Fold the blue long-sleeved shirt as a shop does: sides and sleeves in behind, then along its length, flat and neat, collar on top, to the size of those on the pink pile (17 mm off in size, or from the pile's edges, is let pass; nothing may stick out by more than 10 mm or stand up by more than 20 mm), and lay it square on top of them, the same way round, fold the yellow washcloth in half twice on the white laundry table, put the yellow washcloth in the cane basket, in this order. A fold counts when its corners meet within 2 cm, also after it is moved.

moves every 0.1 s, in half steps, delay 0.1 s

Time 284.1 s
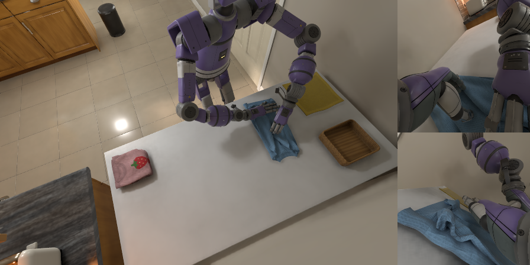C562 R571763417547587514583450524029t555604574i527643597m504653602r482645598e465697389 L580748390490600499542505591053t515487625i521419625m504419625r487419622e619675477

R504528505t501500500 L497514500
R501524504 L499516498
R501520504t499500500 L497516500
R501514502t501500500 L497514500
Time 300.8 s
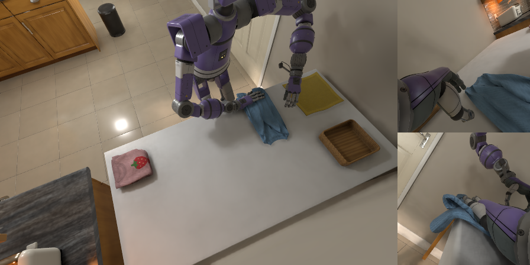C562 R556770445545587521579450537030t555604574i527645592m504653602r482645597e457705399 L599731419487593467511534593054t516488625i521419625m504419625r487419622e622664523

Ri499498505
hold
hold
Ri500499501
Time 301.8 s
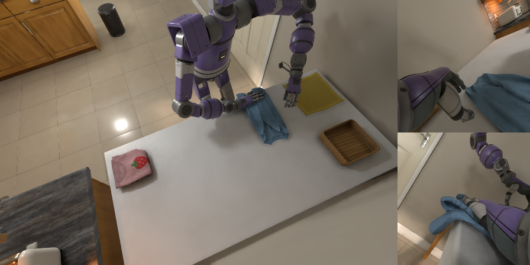C562 R556769445545587521579451537030t555603574i527643597m504653602r482645597e457704399 L599731419487593467511534593054t516488625i521419625m504419625r487419622e622664523

R500460500t496502500
R499454498502502499500t500501500
R493452498502510499500t502499500
R488452494500518497500t503499500
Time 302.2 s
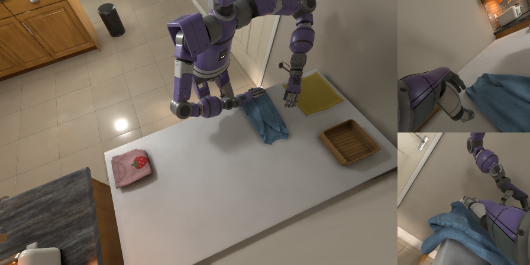C562 R556760445546587520580450534029t555605574i527643597m504653602r482645597e454701396 L599731419487593467511534593054t516488625i521419625m504419625r487419622e622664523

R480450487499522496500t499500500
R473452481499524496500t499500500
R466456475500524497500t501500500
R465460474502524496500
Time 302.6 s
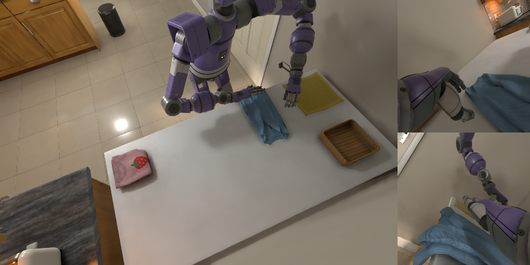C562 R550749440551585512583448520029t555604574i527643597m504653602r482645597e439700403 L599731419487593467511534593054t516488625i521419625m504419625r487419622e622664523

R466466475501524494500t501500500
R467470477499524496500
R468474474499524496500
R469476473499524496500t501499500
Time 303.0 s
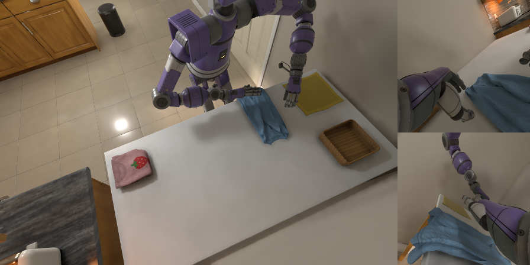C562 R543742434555584502583445504029t556604574i527643597m504653602r482645597e426698414 L599731419487593467511535593054t516488625i521419625m504419625r487419622e622664523

R469480473499522496500
R471482472499520496500t499500500
R472486473499520496500t499500500
R476490475499518496500
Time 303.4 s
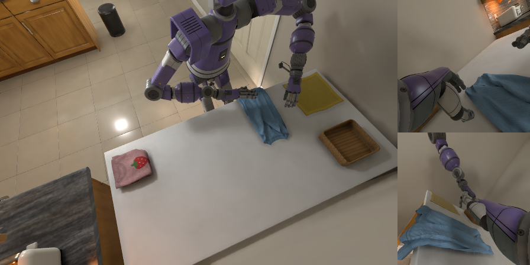C562 R536737427557582493581442489030t555604574i527643597m504653602r482645597e417695427 L599731419487593467511534593054t516488625i521419625m504419625r487419622e622664523

R477494477499516496500
R480496480498514497500
R489498488
R498500497500502500500
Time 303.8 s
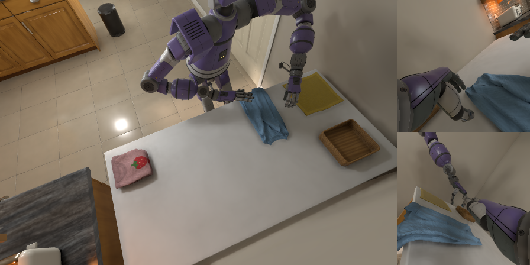C562 R532736423558580488579441484030t555604574i527643597m504653602r482645597e413693436 L599731419487593467511534593054t516488625i521419625m504419625r487419622e622664523

hold
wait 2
Rt511493504i499496505m500498502
Rt523468521i497487514m500487511r501494506
Rt514437539i495471523m500471519r503486513
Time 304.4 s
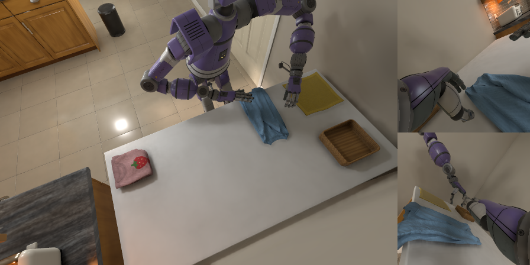C562 R532736424558580488579441484034t567596579i526639602m504649606r482644598e413693436 L599731419487593467511534593054t516488625i521419625m504419625r487419622e622664523

Rt480414546i496470521m500466518r504472520
Rt442413531m500471512r504473517
Rt449444513i499488506m500481505r503478511
Rt465469499m500489502r501487505
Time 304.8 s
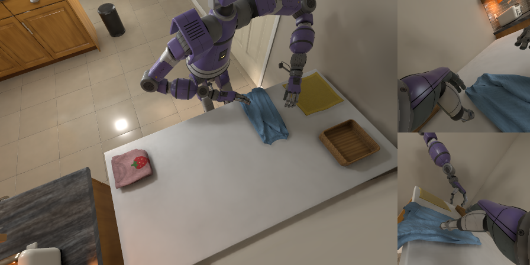C562 R532736424558580488579441484091t538507626i522611622m504614624r487616618e413693436 L599731419487593467511534593054t516488625i521419625m504419625r487419622e622664523

Rt486489497
hold
hold
Le494514505
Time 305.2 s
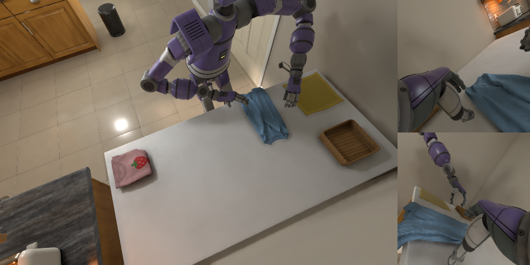C562 R532736424558580488579441484096t515488623i521606624m504607625r487607622e413693436 L599731419487593467511534593054t516488625i521419625m504419625r487419622e622664523

Le487524510
Le484528512
Le482528513
L500502500e481532512
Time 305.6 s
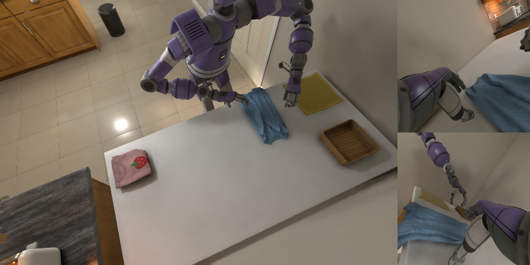C562 R532736423558580488579441484096t515488623i521606624m504607625r487607622e413693436 L599731419487594467511534593054t516488625i521419625m504419625r487419622e619670526

Le480536513
Le475540514
Le470544513
L500500500500500500500e464548512
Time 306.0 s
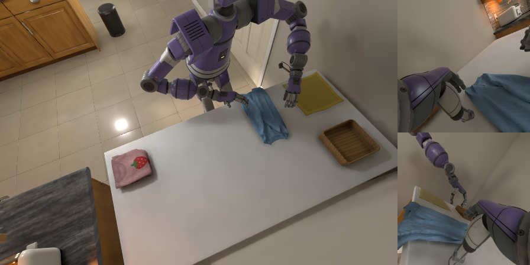C562 R532736424558580488579441484096t515488623i521606624m504607625r487607622e413693436 L599731419487593467511534593054t516488625i521419625m504419625r487419622e613678529

R500500500 Le457556510
Le449562506
Le443566501
Le438566494
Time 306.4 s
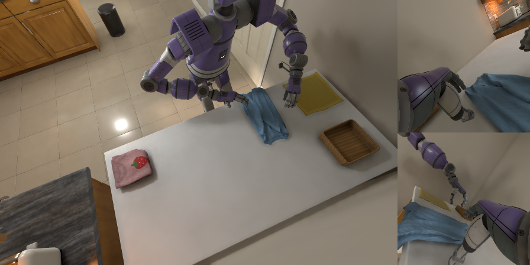C562 R532736424558580488579441484096t515488623i521606624m504607625r487607622e413693436 L599731419487593467511534593054t516488625i521419625m504419625r487419622e603691530

L502500499e432568487
Le427566477
L500500500e431558475
Le459532483
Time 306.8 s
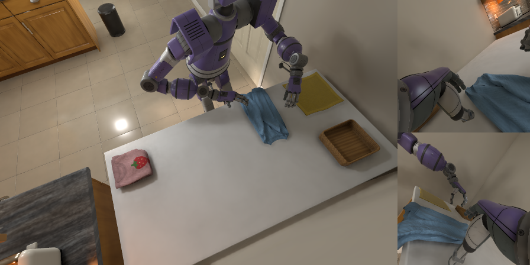C562 R532736424558580488579441484096t515488623i521606624m504607625r487607622e413693436 L599731419486593467511535593054t516488625i521419625m504419625r487419622e588705526

L500500500
hold
hold
hold
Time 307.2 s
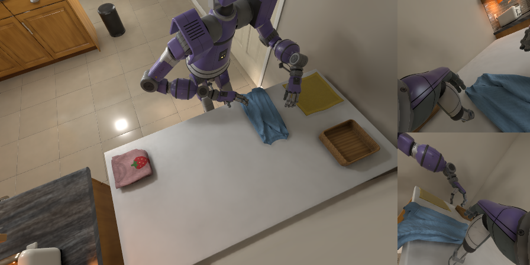C562 R532736424558580488579441484096t515488623i521606624m504607625r487607622e413693436 L599731419487594467511534593054t516488625i521419625m504419625r487419622e586706526

hold
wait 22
B495503498
B486509494
B476516489
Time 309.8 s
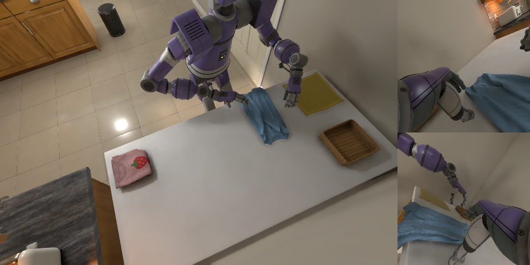C562 R532737424558581488579441483096t515488623i521606624m504607625r487607622e413693440 L599732420487594468512534593054t516488625i521419625m504419625r487419622e587706528

B468521485
B461526482
L500500503 B455530480
B451533478
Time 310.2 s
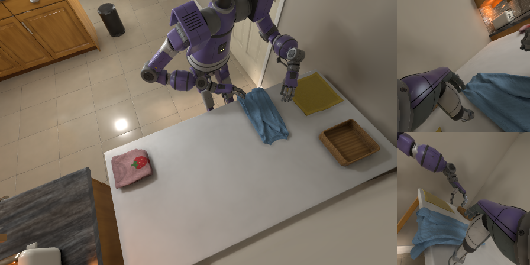C562 R529736445557580484578441479096t515488623i521606624m504607625r487607622e411693465 L595731436485594468517534592054t516488625i521419625m504419625r487419622e589706544

B448535476
B448536476
B449535476
B451533477
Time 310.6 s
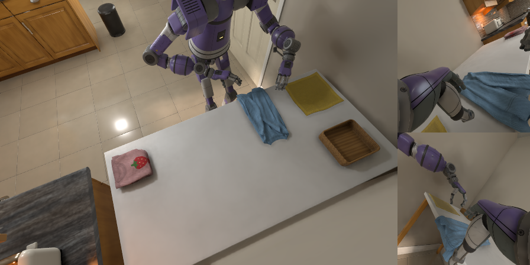C562 R526736468556580481576441474096t515488623i521606624m504607625r487607622e410693500 L592731455483594469523534591054t516488625i521419625m504419625r487419622e593706565

B456530480
B462526483
B468521485
B478514489
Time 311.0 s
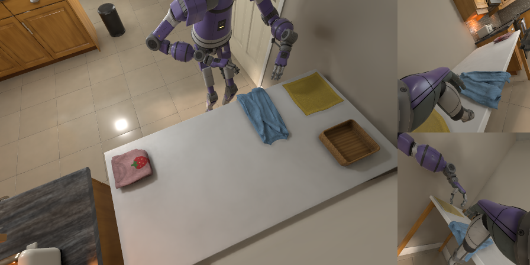C562 R526736492555580477574441469096t515488623i521606624m504607625r487607622e411693526 L590731475481593470529535589054t516488625i521419625m504419625r487419622e598706581

B487508494
hold
hold
hold
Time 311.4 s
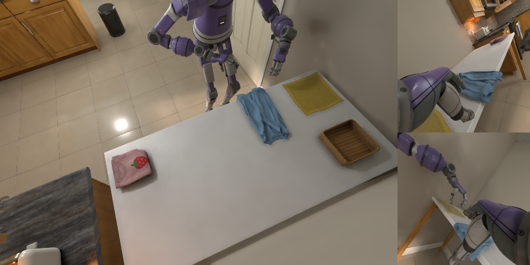C562 R525736495554580476574441468096t515488623i521606624m504607625r487607622e411693531 L590731477481593470530534589054t516488625i521419625m504419625r487419622e599706584

hold
hold
hold
hold
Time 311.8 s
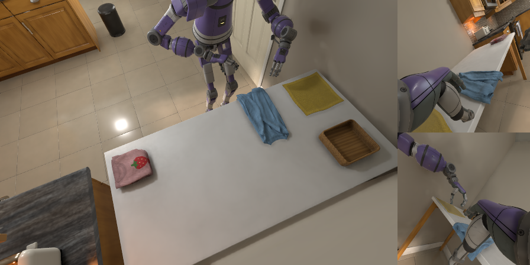C562 R525736495554580476574441468096t515488623i521606624m504607625r487607622e411693531 L590731477480594470530534589054t516488625i521419625m504419625r487419622e599706584

hold
hold
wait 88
R501504494499502496500 L495502504495498504500t499502500i500498501m500498501r500498500
R503506488500504493500 L492502509490494507500t499503499i500497500m500497500r500496500
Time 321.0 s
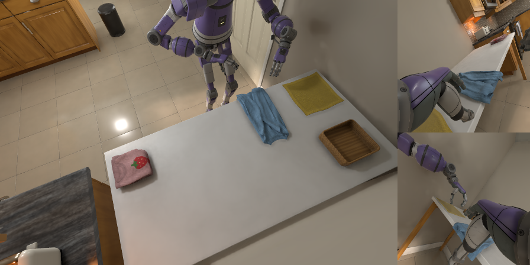C562 R526737494555580476573439468096t515488623i521606624m504607625r487607622e412693533 L589732477480593469529536589055t515488625i521418625m504418625r487418622e598706585

R502510486500504490500 L490504513487492510500t500504499i500496500m500496500r500496500
R502510483500504487500 L488506511486492511500t500503500
R501512482500506487500 L486508511486494511500t500504500i500496500m500496500r500496500
R501514479500506487500 L486510511484492512500t500502500i500498500m500499500r500498500
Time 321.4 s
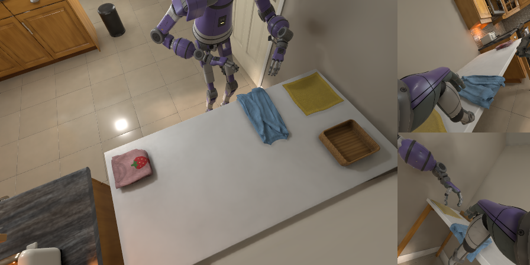C562 R526739490562574474565433465096t515488623i521606624m504607625r487607622e417697541 L586733480474586457519548585064t515493624i521413625m504413625r487413622e591708591

R504516479499506486500 L484512512482490513500t500505500i500495500m500495500r500494500
R504516479499506486500 L481516512481490512500t500502500i500498500m500498500r500498500
R503516480499508486500 L480518510481490512500t500507500i500494500m500493500r500494500
R504516479501508484500 L479518509481490515500t500502500i500499500m500498500r500499500
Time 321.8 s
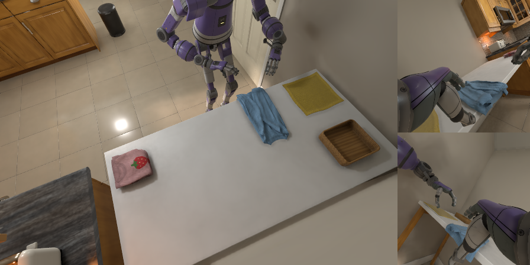C562 R527742485569566470555426462096t515488623i521606624m504607625r487607622e426702549 L582736482470577443508561579074t515498624i521409625m504408625r487408622e581709597

R507518480499506483500 L477520510481490515500t500507500i500494500m500494500r500494500
R506520478496506485500 L476522508480490513500t500502500i500498500m500498500r500498500
R507522480493506488500 L475522507479492509500t500507500i500493500m500493500r500493500
R508522481490506490500 L475524507478494501500t500502500i500498500m500498500r500498499e429512489
